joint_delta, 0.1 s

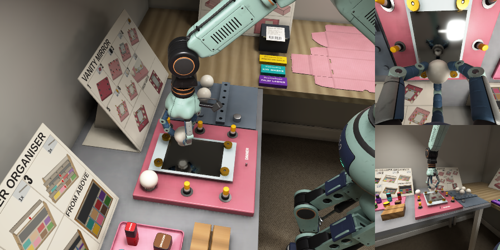R joints -11 37 88 -3 47 -46, 538 103 122, 1 -1 -100, 52 85 0, 41, tips 0 -28 146, 25 16 146, -24 14 146. Torso joints 277. Base. Camera 407 822 841, 12 -72 -68, -99 -17 1

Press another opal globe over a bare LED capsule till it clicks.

R445501502494499558485t500524489i471482483m527484484
